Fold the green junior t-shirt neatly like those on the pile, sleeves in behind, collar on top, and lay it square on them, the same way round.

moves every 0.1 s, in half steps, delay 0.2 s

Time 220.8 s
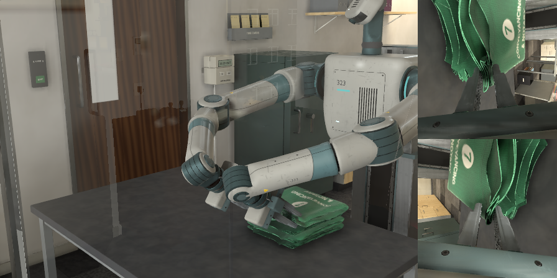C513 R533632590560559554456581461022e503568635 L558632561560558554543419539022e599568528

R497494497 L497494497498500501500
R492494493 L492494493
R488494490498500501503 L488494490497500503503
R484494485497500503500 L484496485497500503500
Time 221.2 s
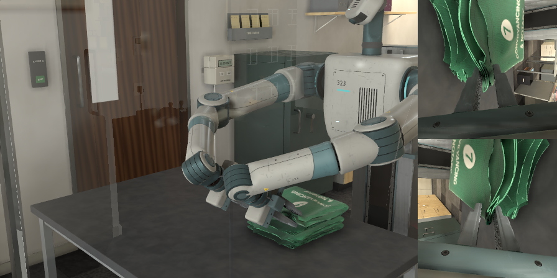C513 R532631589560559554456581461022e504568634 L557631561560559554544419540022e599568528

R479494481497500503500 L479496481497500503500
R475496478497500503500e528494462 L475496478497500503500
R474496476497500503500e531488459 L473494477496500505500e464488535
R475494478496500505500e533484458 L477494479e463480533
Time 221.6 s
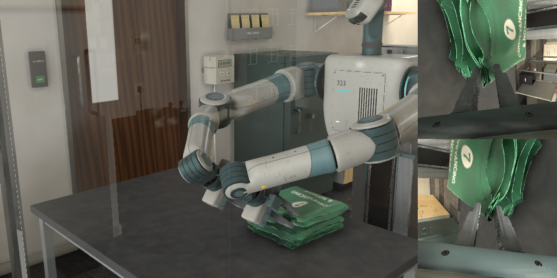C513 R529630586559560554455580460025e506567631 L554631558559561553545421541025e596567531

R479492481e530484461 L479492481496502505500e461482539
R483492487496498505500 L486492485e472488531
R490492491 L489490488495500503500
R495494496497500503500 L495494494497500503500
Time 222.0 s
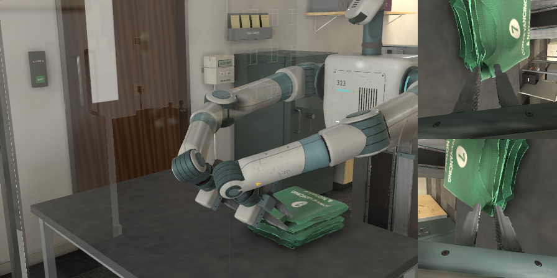C513 R525630582558562552453578459025e510563625 L549630554558563552547422542025e591564536

hold
hold
hold
hold
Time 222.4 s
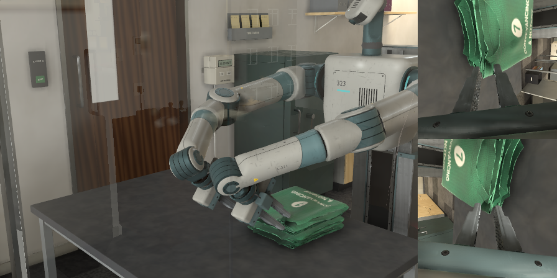C513 R523629581557564552452577457025e510562625 L548629553557564551548424543025e590562536

hold
R503498503 L506498502
hold
R505498506
hold
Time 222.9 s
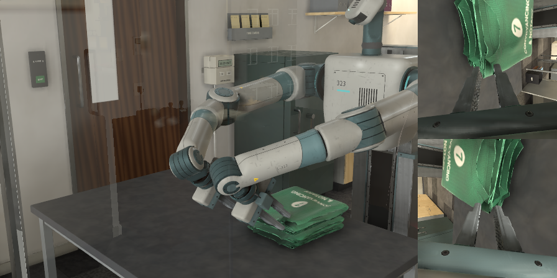C513 R523629581557564552452577457025e510562625 L548629553557564551548424543025e591562536

R503498503
hold
hold
R501490502494500507505 L503488503494500507505
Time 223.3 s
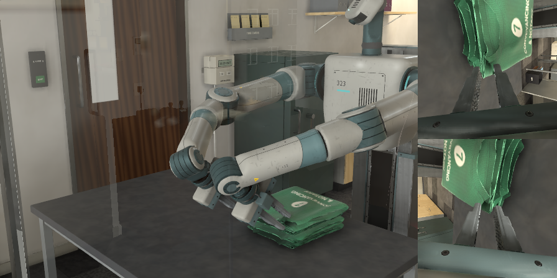C513 R524629581557564552452577457025e510562625 L548629553557565551548424543025e591562536

R503480505488500513513 L505478504488498511513
R503464505482500520500 L507464504485498516500
R507456506482500520510 L508456507482500518510
R507448506482500520500e469430541 L508448509482500520500
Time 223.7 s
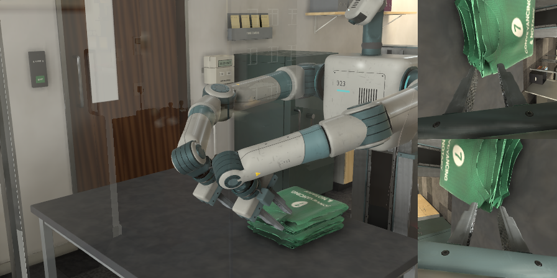C513 R523627581553570548448571453038e505557630 L548627553553570548552428547038e595557531

R508448507482500520510 L508446509484500520510
R508448507482500520500 L510448509484500520500
R510452509482500518508 L512452510484500520508e539438474
R510456509482500518500 L512456510484500520500
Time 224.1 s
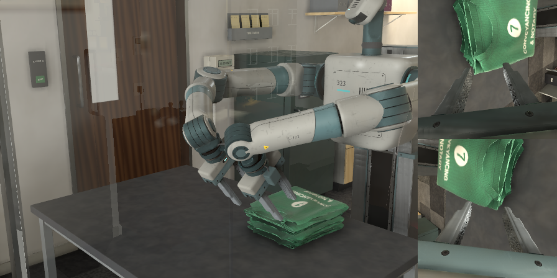C513 R524618582543581540440559446058e500544639 L550618554545580540559440554058e603545524

R511460512485500516508 L513460512484498518508
R515462513485500516500 L516464515485498516500
R518464516485500516509 L518464518485500516509
R521466519485500516500 L521464519485500516500
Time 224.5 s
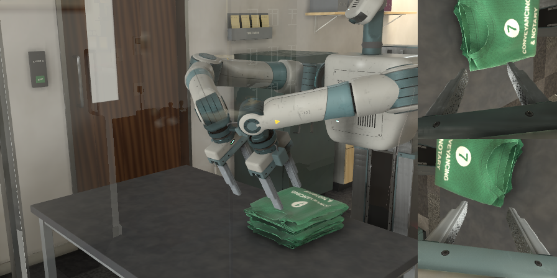C513 R526611584534588532435547440074e496535646 L552611556535588531565453560074e611535520

R525468522485500516509 L525466522486500519509
R528468525485500516500e495452538 L528466525486500519500e539454489
R529468528485500516508 L529468528485500516509e538452492
R533470531485500516500 L533470531485500516500e535454496
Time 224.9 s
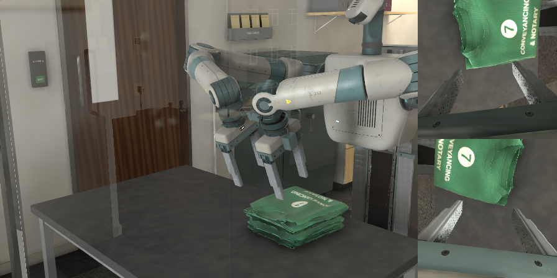C513 R530606587525594523430534437092e495527653 L555606559525594523570466563092e618527517

R534470533485500516510 L536470532485500516509e535456496
R538472534485500516500 L538472534485500516500e534458498
R541472537485500516509 L539472537485500516509e532458499
R545474538485500516500 L543476538487500517500e531460501
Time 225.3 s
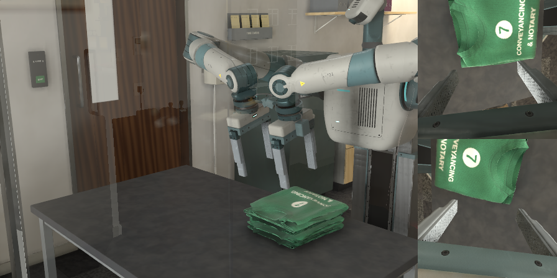C513 R535601592515598514428520434110e494518660 L561601564515598513572480566110e624518516

R546476541485500516509 L544476540487500517509
R548478542485500516500 L546478541485502516500
R544480542485500516500 L544480540485500516500
R533486531 L531486528
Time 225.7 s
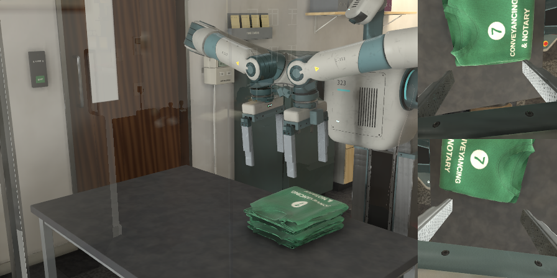C513 R543597599505600504426506433128e496510665 L568597571505600504574493567128e630510517

L518492516496500505500
hold
hold
R502498501500500500500
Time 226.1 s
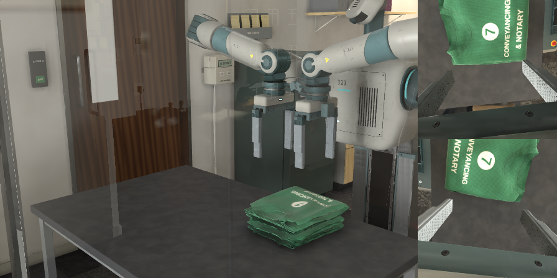C513 R547596602500600500426500433128e497507667 L572595574500600500574500567128e631506518

hold
hold
R500482506 L506482500
R497468511 L509466497
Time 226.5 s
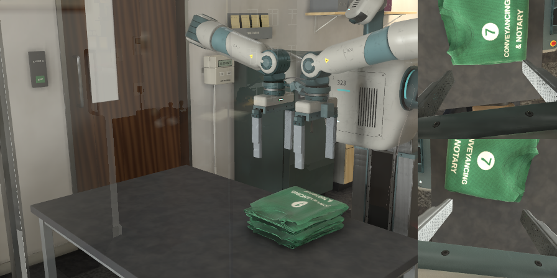C513 R547595602500600500426500433128e497506667 L572595574500600500574500567128e631507518

R495456515 L514454494
R497452516 L516452494e526476504
R497450516e507476525 L516452496
R495450515 L514452494
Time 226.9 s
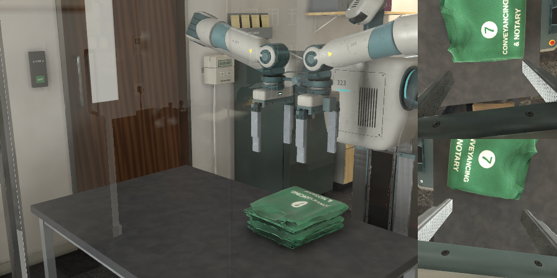C513 R546589604500600500426500433128e497504671 L574589573500600500574500567128e635504518

R495452515 L516452494
R495452515 L516452494
R497452516 L516452496
R497454516 L514454496
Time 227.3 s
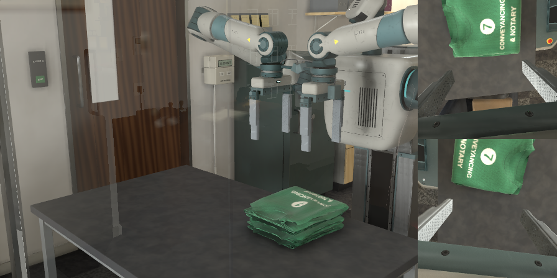C513 R545581607500600500426500433128e498500676 L576581572500600500574500567128e640500518

R498468512 L511468497498500499500
hold
R501494504
L500498500
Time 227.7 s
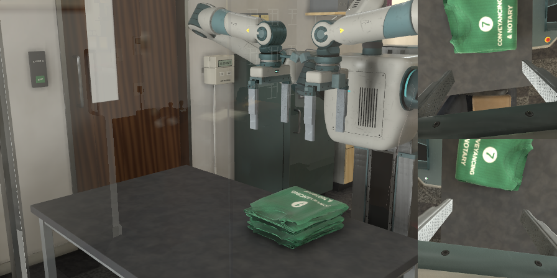C513 R545575609500600500426500433128e499498679 L578575572500600500574500567128e643497519

hold
hold
hold
hold
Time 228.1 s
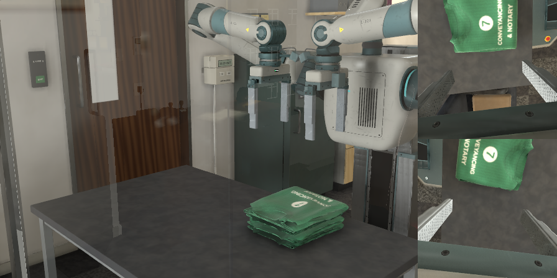C513 R544575609500600500426500433128e499498679 L578575571501600500574500567128e643497519

hold
hold
hold
hold
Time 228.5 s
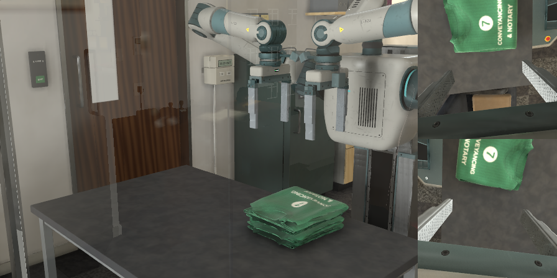C513 R545575609500600500426500433128e499498679 L578575571501600499574500567128e643497519

hold
hold
hold
hold
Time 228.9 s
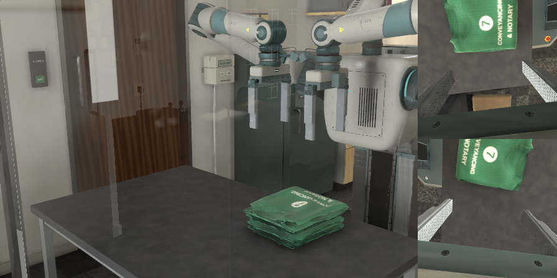C513 R545575609500600500426500433128e499498679 L578575571501600500574500567128e643497519

done
